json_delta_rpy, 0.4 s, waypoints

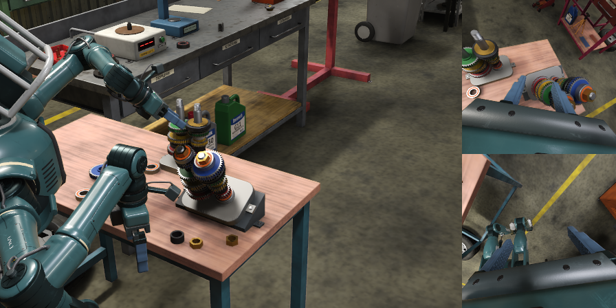R 279 -348 224, -1 0 -100, 0 -100 0, 110. L 487 111 291, 71 5 -70, 8 -100 1, 52. Base. Camera 150 -1395 985, 27 84 -46, 95 -32 -2

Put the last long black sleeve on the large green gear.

{"right": {"position": {"x": -0.1, "y": 0.2, "z": 0.2}}, "left": {"position": {"x": -41.2, "y": -77.4, "z": 0.9}, "rotation": {"roll": -0.3, "pitch": -0.2, "yaw": -26.1}}, "base": {"forward": -0.1, "left": 0.1, "turn_left": 0.0}}
